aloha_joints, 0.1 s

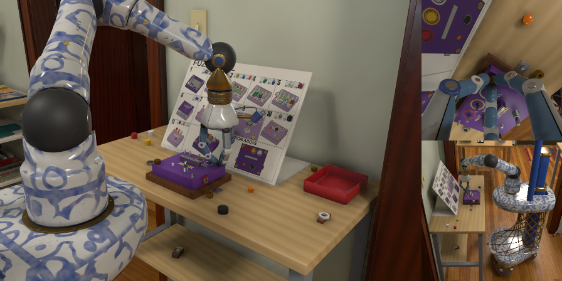R joints -50 53 -77 119 61 63 122, 451 -49 58, 1 0 -100, -100 -1 -1, 9, tips 0 -13 146, 12 6 145, -10 4 146. Torso joints 531. Base. Camera -272 -591 432, 74 58 -34, 62 -79 0
[-0.865, 0.923, -1.347, 2.076, 1.061, 1.108, 2.121, 0.06, 0.000, -0.013, 0.146, 0.012, 0.006, 0.145, -0.010, 0.004, 0.146, 0.531, 0.000, 0.000, 0.000]

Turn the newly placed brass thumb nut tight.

[-0.864, 0.929, -1.351, 2.074, 1.063, 1.114, 2.158, 0.00, 0.001, 0.003, 0.137, -0.008, -0.001, 0.134, 0.003, -0.012, 0.134, 0.532, 0.000, 0.000, 0.000]
